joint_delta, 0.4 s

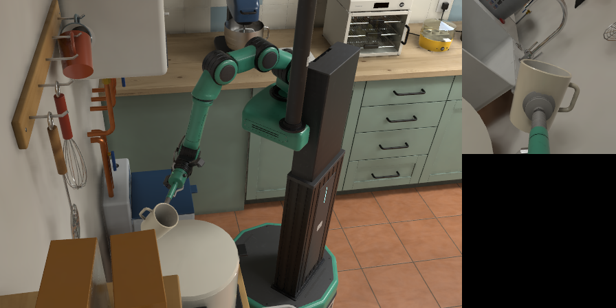R joints -68 59 21 85 -46 -72 137, 119 638 376, -36 93 -12, 51 30 81, 0. Torso joints 818. Camera -643 1402 1419, 44 -66 -61, -82 -58 3

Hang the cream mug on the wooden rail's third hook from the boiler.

R433348522617727545361500
